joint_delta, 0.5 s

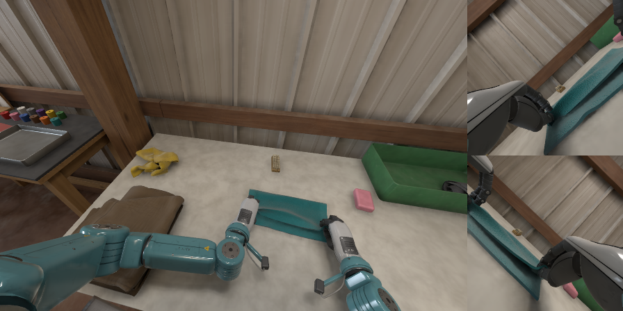R joints 1 29 -31 111 -37 -30 61, 486 -164 30, 61 11 -79, 77 14 62, 0, tips 15 47 122, 23 56 125, 4 55 124. L joints 36 26 -81 104 -43 -75 92, 487 68 28, 61 0 -79, -79 -1 -61, 0, tips 17 -45 122, 23 -59 126, 5 -53 124. Torso joints 317. Base. Head 18 42. Camera 144 26 580, 71 23 -67, 31 -95 0

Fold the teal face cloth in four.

R476499509509483508506500t505527484i497477489m501489495 L498503484510493484507501t502471483i496525487m500510495 B500500500 E499500
